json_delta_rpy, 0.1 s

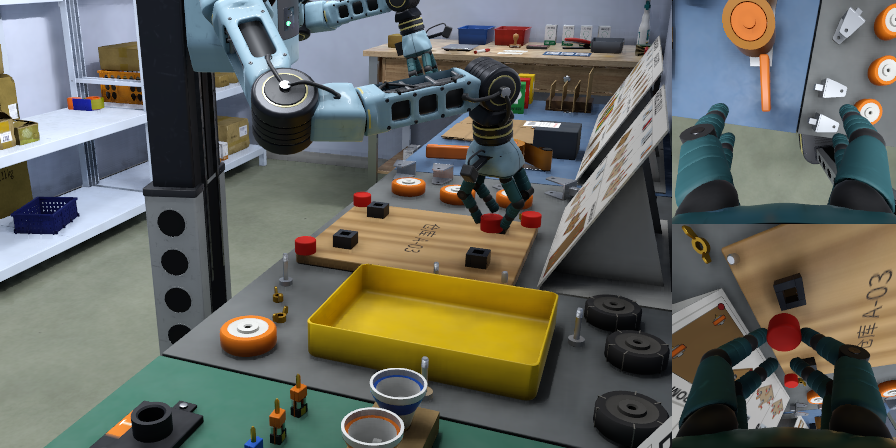R 502 -269 939, 13 22 -97, -86 51 0, 29, tips 18 -22 131, 19 23 131, -19 14 129, -19 -14 129. L 382 380 1036, 30 -8 -95, -11 -99 5, 112, tips 19 66 131, 19 -66 131, -19 -66 131, -19 66 131. Base. Camera 389 -1394 1316, -12 93 -34, 99 13 -1

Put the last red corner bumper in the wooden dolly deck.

{"right": {"position": {"x": 2.8, "y": -15.4, "z": 2.4}, "rotation": {"roll": -0.1, "pitch": 0.0, "yaw": -0.6}, "grip": 0.13}}
